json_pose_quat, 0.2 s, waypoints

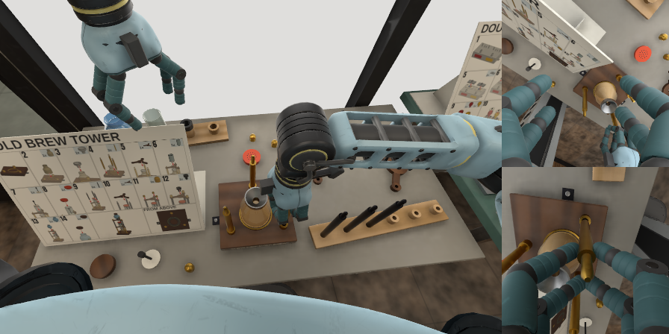R 304 -40 176, -1 -1 -100, -94 -34 1, 10, tips 19 -12 130, 19 14 131, -19 5 128, -19 -6 128. L 384 201 359, 0 0 -100, 77 -64 0, 65, tips 18 41 131, 19 -40 131, -19 -40 131, -19 40 131. Base. Camera 121 8 619, 52 6 -85, 11 -99 0
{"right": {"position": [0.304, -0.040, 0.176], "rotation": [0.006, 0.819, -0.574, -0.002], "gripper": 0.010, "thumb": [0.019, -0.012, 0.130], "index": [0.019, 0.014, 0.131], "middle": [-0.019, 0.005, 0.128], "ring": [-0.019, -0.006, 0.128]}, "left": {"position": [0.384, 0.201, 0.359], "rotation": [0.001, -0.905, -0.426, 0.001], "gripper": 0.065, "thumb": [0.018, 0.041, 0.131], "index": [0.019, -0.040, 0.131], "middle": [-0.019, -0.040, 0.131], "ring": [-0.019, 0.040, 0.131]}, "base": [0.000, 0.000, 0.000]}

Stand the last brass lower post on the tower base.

{"right": {"position": [0.304, -0.041, 0.165], "gripper": 0.000, "thumb": [0.019, 0.002, 0.124], "index": [0.019, -0.010, 0.119], "middle": [-0.019, -0.008, 0.120], "ring": [-0.019, 0.008, 0.120]}, "left": {"index": [0.019, -0.041, 0.131], "ring": [-0.019, 0.041, 0.131]}}
